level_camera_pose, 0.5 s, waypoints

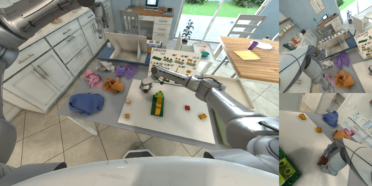R 58 692 541, 1 100 0, -100 1 -8, 27, tips 15 29 133, 26 73 135, 7 72 135, -11 44 70. L -180 209 547, 0 100 0, 6 0 -100, 104, tips 9 10 133, 25 -112 135, 6 -113 135, -11 -113 131. Base. Camera 724, 0 81 59, 100 0 0
R514673385501600500400501492027t500500500i500500500m500500500r500500500 L455552387500600500506500400104t500500500i500500500m500500500r500500500 B500500500

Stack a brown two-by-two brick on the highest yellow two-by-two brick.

R515669384501600500400501492011t503529489i498485496m500486495r500501494
